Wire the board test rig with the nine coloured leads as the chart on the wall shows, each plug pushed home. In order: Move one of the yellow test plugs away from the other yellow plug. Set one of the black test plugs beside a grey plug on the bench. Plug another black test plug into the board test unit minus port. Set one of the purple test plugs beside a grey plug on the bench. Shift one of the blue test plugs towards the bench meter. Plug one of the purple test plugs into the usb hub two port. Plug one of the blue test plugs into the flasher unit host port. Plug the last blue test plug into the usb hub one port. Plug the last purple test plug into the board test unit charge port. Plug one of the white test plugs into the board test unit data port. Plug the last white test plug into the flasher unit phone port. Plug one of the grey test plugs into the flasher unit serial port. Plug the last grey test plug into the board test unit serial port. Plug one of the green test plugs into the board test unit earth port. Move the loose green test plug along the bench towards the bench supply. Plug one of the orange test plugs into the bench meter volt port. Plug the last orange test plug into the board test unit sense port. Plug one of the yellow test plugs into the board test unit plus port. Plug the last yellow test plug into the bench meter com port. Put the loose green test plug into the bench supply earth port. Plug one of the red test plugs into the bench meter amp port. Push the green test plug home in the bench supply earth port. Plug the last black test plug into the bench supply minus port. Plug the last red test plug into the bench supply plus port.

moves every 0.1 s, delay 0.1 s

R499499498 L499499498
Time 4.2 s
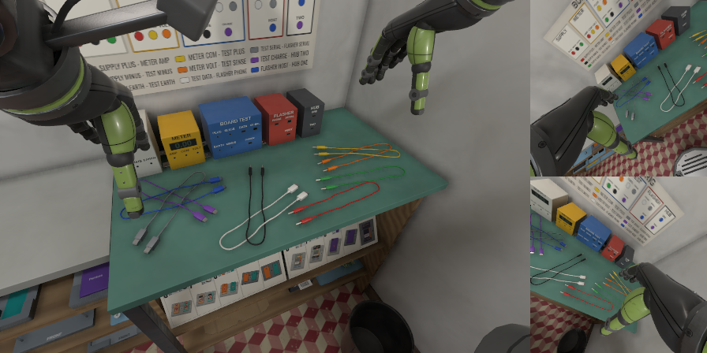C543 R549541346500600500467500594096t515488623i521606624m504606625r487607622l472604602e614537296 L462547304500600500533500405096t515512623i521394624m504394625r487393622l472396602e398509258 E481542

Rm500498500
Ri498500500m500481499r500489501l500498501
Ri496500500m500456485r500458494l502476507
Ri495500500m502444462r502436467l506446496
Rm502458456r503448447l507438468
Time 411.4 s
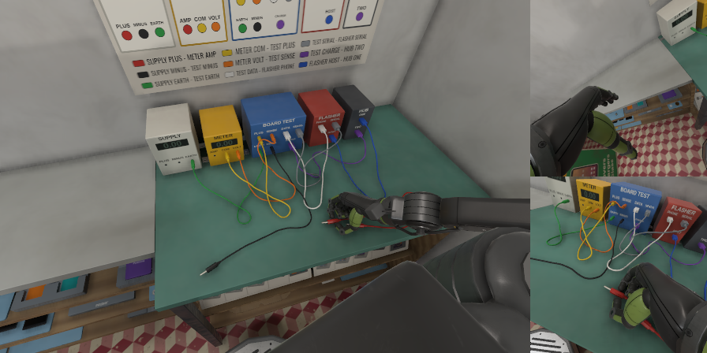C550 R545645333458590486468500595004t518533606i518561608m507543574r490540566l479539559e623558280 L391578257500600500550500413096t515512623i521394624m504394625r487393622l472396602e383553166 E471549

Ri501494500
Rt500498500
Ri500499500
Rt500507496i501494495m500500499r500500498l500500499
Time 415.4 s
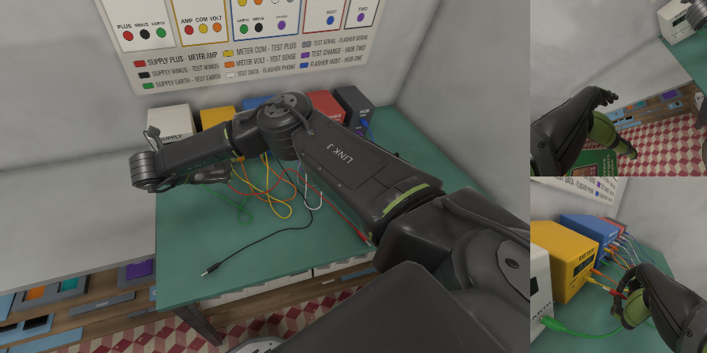C550 R470629362516591539591471529000t519536606i520555608m507545562r490544555l478542550e511564331 L391579257500600500550500413096t515512623i521394624m504394625r487393622l472396602e384552165 E471549

R493517518501503499500t501513492i502487491
R498514513t502515491i502485490e487517487
R500509507t502517490i501483488l501500500e495513493 Le500503501
R502504503i503484489
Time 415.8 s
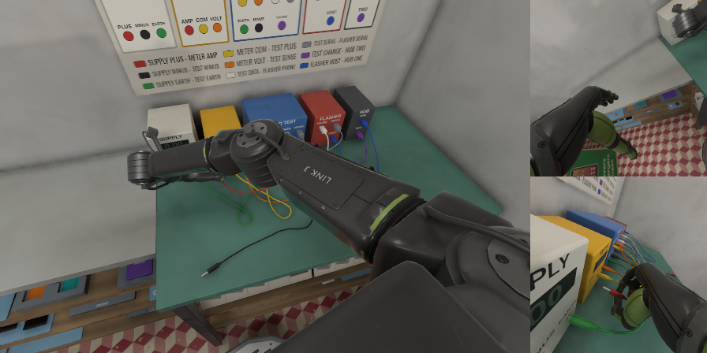C550 R466636368520590539592469524000t518536605i519555608m507545563r490544555l478542551e501572323 L392579257500600500550500413096t515512623i521394624m504394625r487393622l472396602e384553165 E471549

R502500501t502512494i503488493m500500499
Rt501508496i501492495r500500499l500501499
hold
Ri502492495
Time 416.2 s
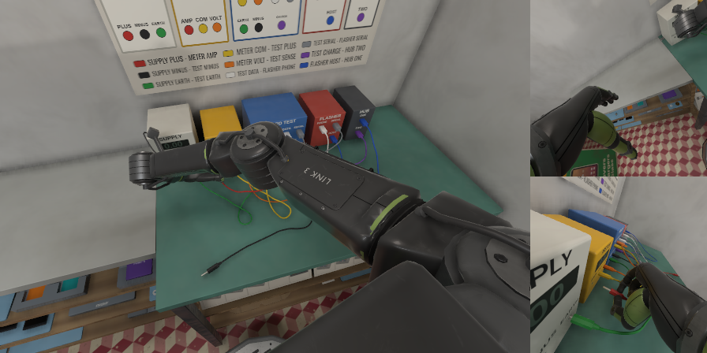C550 R466636369520590540592469525000t518536606i519555608m507545562r490544555l478542550e501573323 L391579257500600500550500413096t515512623i521394624m504394625r487393622l472396602e384553166 E471550

Rm500500501r500500501l501499501
R503498499
hold
hold
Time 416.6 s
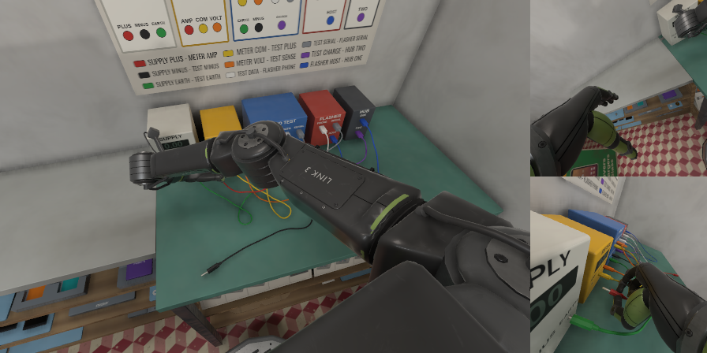C550 R467636369520590540592469525000t518536606i520555608m507545562r490543556l478542551e501572323 L391579257500600500550500413096t515512623i521394624m504394625r487393622l472396602e384553166 E471550

hold
R501500502501500500500
R501501505502500501500
R502502506502499501500e500506499
R502501506e501507498
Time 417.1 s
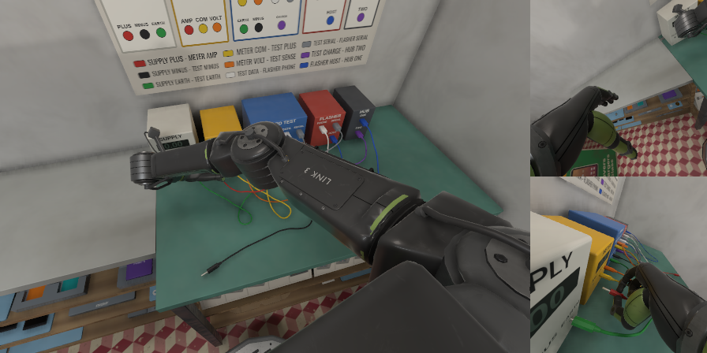C550 R467636370519589541592469524000t518536606i520555608m507545563r490543556l478542551e501573323 L391579257500600500550500413096t515512623i521394624m504394625r487393622l472396602e384553166 E471550

R502500506e498506496
R500499506501500501500e496504496
hold
R501499500
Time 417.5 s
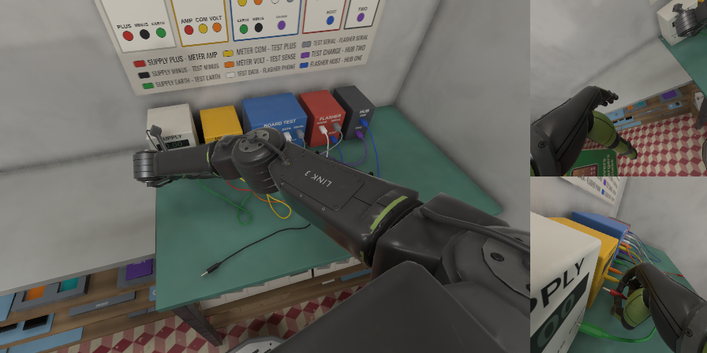C550 R466637373518589542592470524000t518536606i520555608m507545563r490543556l478542551e501575322 L391579257500600500550500413096t515512623i521394624m504394625r487393622l472396602e384553166 E471549

hold
hold
R501499500499499500500
R500499501
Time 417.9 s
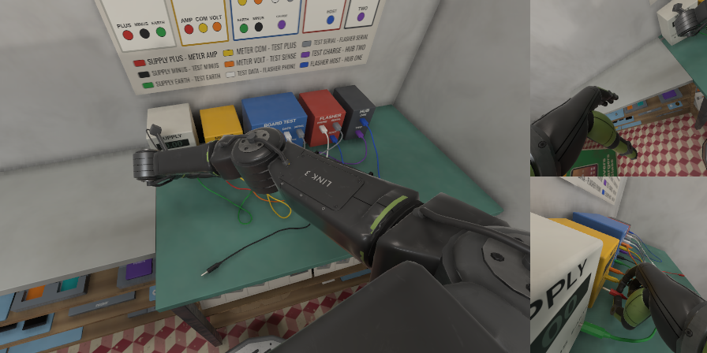C550 R466636374518589542592470525000t518536606i520555608m507545563r490543556l478542551e501575322 L391579257500600500550500413096t515512623i521394624m504394625r487393622l472396602e384553166 E471550

R500499503
R500499504
R500498503
R500496502500499500500
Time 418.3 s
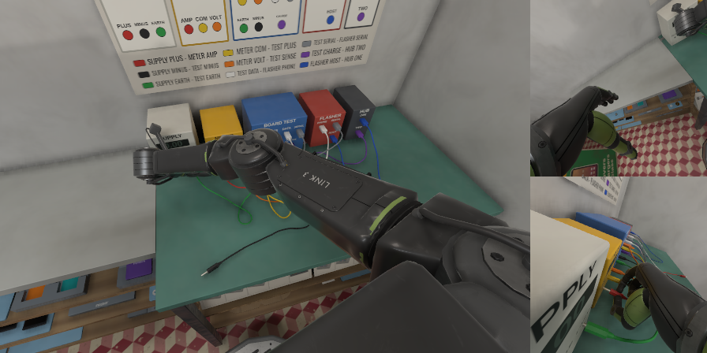C550 R466636375518589541592470526000t518536606i520555608m507545563r490543556l478542551e500575321 L391579257500600500550500413096t515512623i521394624m504394625r487393622l472396602e384553166 E471549

R499495502t502510494i501490493
R500496502500500500500t502508496i501492495
hold
Rt503509495i502491494
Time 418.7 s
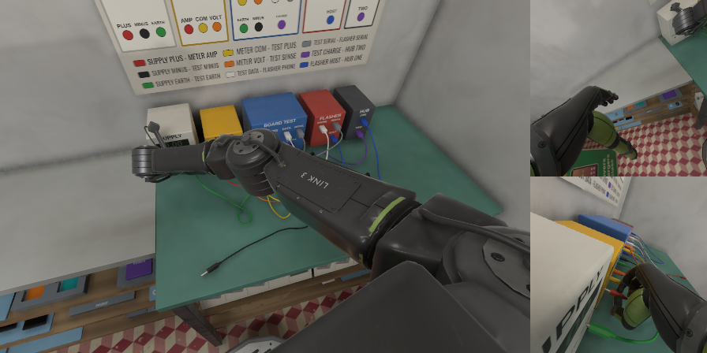C550 R465635376518589541592470526000t518536606i519555608m507545563r490543556l478542551e499574320 L391579257500600500550500413096t515512623i521394624m504394625r487393622l472396602e384553166 E471549

Rt502511494i501489493
Rt502514493i501486491
Rt503516491i501484489
Rt503517489i501483487
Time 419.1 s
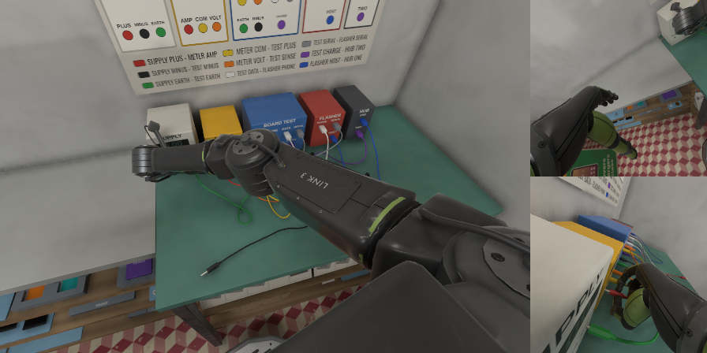C550 R465635376518589542592469526000t518536606i521556608m507545563r490543556l478542551e498574321 L391579257500600500550500413096t515512623i521394624m504394625r487393622l472396602e384553166 E471550

Rt503514492i502486491r500500499
Rt503513493i502489492
Rt503515492i503487491
R501498500499501500500t503517490i502484489
